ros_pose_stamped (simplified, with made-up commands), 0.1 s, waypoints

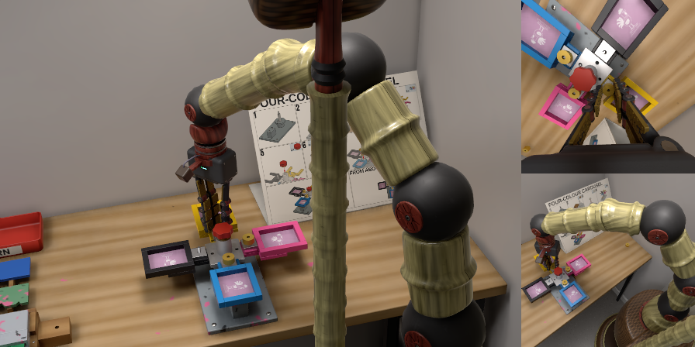R 501 331 106, -1 -1 -100, 68 74 -1, 23. Camera -799 341 1059, 84 -7 -54, -11 -99 -5
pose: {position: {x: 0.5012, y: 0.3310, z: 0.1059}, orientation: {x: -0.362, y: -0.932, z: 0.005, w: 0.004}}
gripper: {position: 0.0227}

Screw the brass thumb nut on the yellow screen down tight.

pose: {position: {x: 0.5014, y: 0.3310, z: 0.1064}, orientation: {x: -0.305, y: -0.952, z: 0.003, w: 0.002}}
gripper: {position: 0.0318}
